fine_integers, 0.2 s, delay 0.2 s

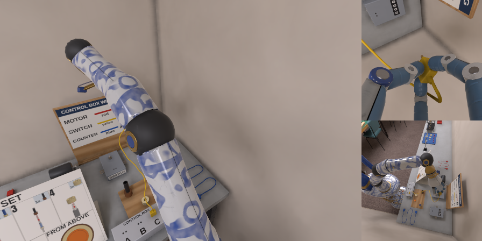R 696 -49 1227, 46 -41 -79, 59 -52 62, 13, tips 0 -5 145, 17 9 145, -18 9 145. Base. Head -33 35. Camera 14 102 1547, 69 -45 -57, -55 -83 0
69586,-4930,122712,22851,10360,3512,1316,0,-502,14523,1673,853,14509,-1791,876,14534,0,0,0,-5839,6044

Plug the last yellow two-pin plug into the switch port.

70494,-4797,122209,22687,10388,3621,0,0,-90,14316,189,363,13746,-295,378,13834,5,-4,0,-5839,6051
